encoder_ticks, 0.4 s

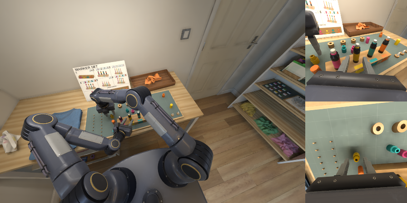R joints -34 82 10 45 -28 68 49, 524 183 72, 0 0 -100, 1 -100 0, 44. L joints 28 71 27 140 -15 -74 -59, 420 52 90, 81 -43 -39, -47 -88 0, 40. Torso joints 551. Base. Camera 45 -19 758, 59 -17 -79, -28 -96 0
1659,2979,2157,2562,1735,2825,2611,44,2367,2851,2357,3643,1881,1204,1381,40,551,0,0,2048

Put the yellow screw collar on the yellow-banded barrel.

1670,3015,2149,2559,1733,2785,2614,19,2348,2863,2362,3585,1890,1247,1390,17,551,0,0,2048
